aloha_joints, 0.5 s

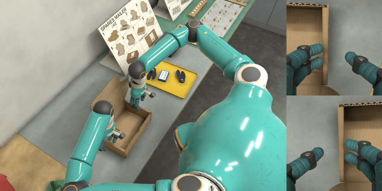R joints 93 51 -81 106 87 -83 -18, 441 -121 896, 1 -6 -100, -5 100 -6, 32, tips 0 -25 145, 12 24 146, -12 24 146. L joints 79 49 -63 107 80 -96 -15, 435 130 896, 0 5 -100, -4 100 5, 33, tips 0 25 145, 12 -25 147, -12 -25 146. Torso joints 469. Base. Camera 35 472 1881, 33 -51 -79, -84 -54 -1
[1.376, 0.860, -1.100, 1.874, 1.392, -1.671, -0.260, 0.26, 0.000, 0.025, 0.145, 0.012, -0.025, 0.147, -0.012, -0.025, 0.146, 1.619, 0.892, -1.414, 1.847, 1.524, -1.449, -0.317, 0.25, 0.000, -0.025, 0.145, 0.012, 0.024, 0.146, -0.012, 0.024, 0.146, 0.469, 0.000, 0.000, 0.000]

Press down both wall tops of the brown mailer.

[1.392, 0.865, -1.109, 1.876, 1.397, -1.705, -0.258, 0.26, 0.000, 0.025, 0.145, 0.012, -0.025, 0.146, -0.012, -0.024, 0.146, 1.636, 0.889, -1.425, 1.847, 1.525, -1.485, -0.315, 0.26, 0.000, -0.025, 0.145, 0.012, 0.024, 0.147, -0.012, 0.024, 0.146, 0.468, 0.000, 0.000, 0.000]
